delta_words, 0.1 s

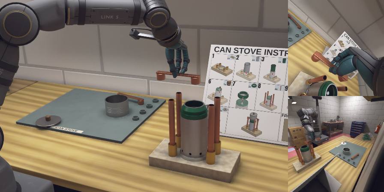R 77 319 995, 2 100 2, 61 -3 79, 9, tips 12 26 105, 19 47 106, 4 49 105. Base. Camera 573, -2 36 93, 100 5 0

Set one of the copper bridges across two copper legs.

R right 42 down 7 near 41 ccw 6 close 9t502516495i499489496m500495498
